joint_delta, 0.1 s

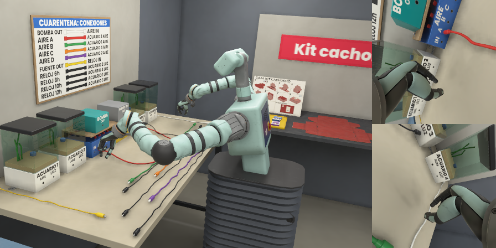R joints 81 102 -80 109 72 -60 57, 534 -485 891, 0 -37 -93, 100 -2 0, 9, tips 13 24 104, 13 54 105, 6 36 62. L joints 60 69 -37 103 72 -92 53, 611 343 893, 7 37 -92, -98 18 0, 9, tips 12 -24 104, 13 -54 106, 5 -37 62. Torso joints 164. Base. Camera -142 1554 1501, 29 -91 -30, -94 -32 7

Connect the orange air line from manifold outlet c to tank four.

R498499499497499500503501t500499500i500500500m500500500 L496503500502497493523501t500500500i499499500m500500500 B500500500
